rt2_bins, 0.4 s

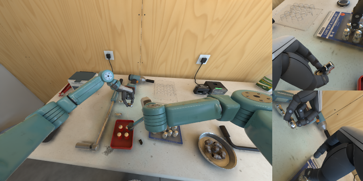R 479 -20 118, 21 -15 -97, 95 24 17, 16, tips 16 25 124, 15 69 126, 6 43 68. L 547 90 77, -47 -19 -86, -67 71 21, 5, tips 15 -32 124, 16 -61 124, 6 -43 64. Base. Head 6 43. Camera 190 9 534, 73 8 -68, 11 -99 0

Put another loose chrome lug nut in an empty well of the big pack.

0 146 180 156 159 110 113 212 128 128 128 128 128 128 128 128 131 118 124 143 94 175 143 255 128 128 128 128 128 128 128 127 127 128 128 128 128 128
